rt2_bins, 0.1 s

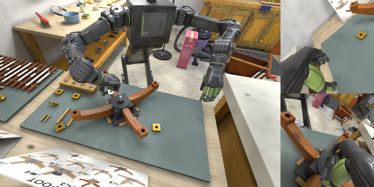R 454 -327 913, -1 1 -100, -46 89 1, 14, tips 17 26 107, 17 66 108, 6 45 63, -10 43 56, -22 42 51. L 584 104 943, 1 1 -100, -86 51 0, 59, tips 15 -10 124, 21 -83 125, 4 -84 125, -12 -84 122, -27 -83 111. Base. Camera 922 -345 1385, -65 24 -72, 28 96 7

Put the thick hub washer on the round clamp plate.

0 131 136 126 128 128 134 255 128 128 128 128 128 128 128 128 128 128 128 128 128 128 128 128 128 128 128 128 128 99 128 128 128 128 128 128 128 128 128 128 128 128 128 128 128 128 128 128
